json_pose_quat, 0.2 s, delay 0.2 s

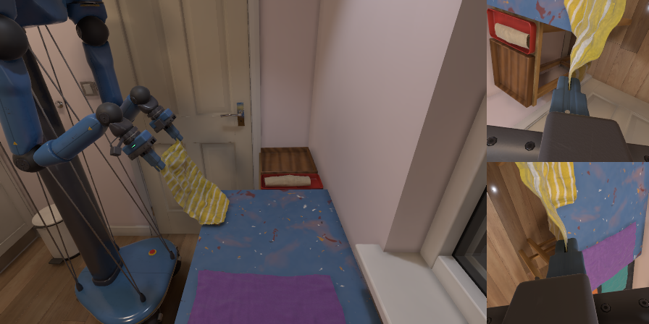R 421 -191 1081, 55 0 -84, 84 0 55, 2. L 420 44 1081, 55 1 -84, -84 0 -55, 2. Base. Camera 767 -929 1504, -7 87 -48, 100 5 -5
{"right": {"position": [0.421, -0.191, 1.081], "rotation": [0.201, 0.678, 0.677, 0.201], "gripper": 0.002}, "left": {"position": [0.420, 0.044, 1.081], "rotation": [0.203, -0.679, 0.676, -0.199], "gripper": 0.002}, "base": [0.000, 0.000, 0.000]}

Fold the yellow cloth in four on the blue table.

{"right": {"position": [0.439, -0.192, 1.126], "rotation": [0.206, 0.677, 0.676, 0.206], "gripper": 0.003}, "left": {"position": [0.439, 0.044, 1.126], "rotation": [0.208, -0.675, 0.676, -0.209], "gripper": 0.003}}
